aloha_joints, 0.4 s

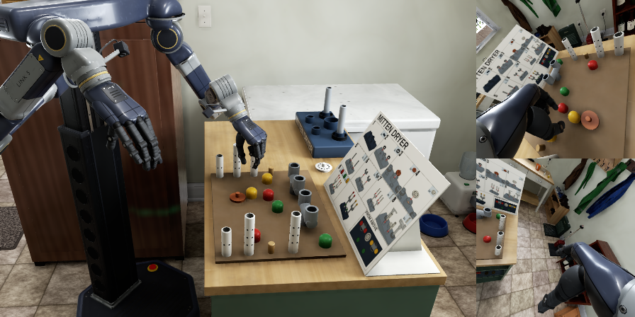R joints 70 79 -47 103 71 -100 19, 464 -363 370, 0 0 -100, 100 0 0, 96, tips 15 -12 123, 21 106 124, 4 106 125, -13 107 122, -28 104 102. L joints 42 32 -74 112 12 -87 36, 465 100 126, 0 0 -100, -99 12 0, 14, tips 15 -26 124, 15 -68 126, 6 -43 74, -10 -40 66, -21 -40 59. Torso joints 701. Base. Camera 1016 -884 756, -45 75 -48, 86 52 1
[0.734, 0.567, -1.299, 1.953, 0.213, -1.518, 0.620, 0.15, 0.015, -0.026, 0.124, 0.015, -0.068, 0.126, 0.006, -0.043, 0.074, -0.010, -0.040, 0.066, -0.021, -0.040, 0.059, 1.228, 1.373, -0.821, 1.790, 1.233, -1.739, 0.328, 1.00, 0.015, -0.012, 0.123, 0.021, 0.106, 0.124, 0.004, 0.106, 0.125, -0.013, 0.107, 0.122, -0.028, 0.104, 0.102, 0.701, 0.000, 0.000, 0.000]

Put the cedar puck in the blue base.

[0.714, 0.480, -1.417, 1.907, 0.093, -1.438, 0.678, 0.15, 0.015, -0.025, 0.124, 0.015, -0.067, 0.126, 0.006, -0.044, 0.074, -0.010, -0.040, 0.066, -0.021, -0.040, 0.059, 1.228, 1.373, -0.821, 1.790, 1.233, -1.738, 0.328, 1.00, 0.015, -0.012, 0.123, 0.021, 0.106, 0.124, 0.004, 0.106, 0.125, -0.013, 0.107, 0.122, -0.028, 0.104, 0.102, 0.701, 0.000, 0.000, 0.000]
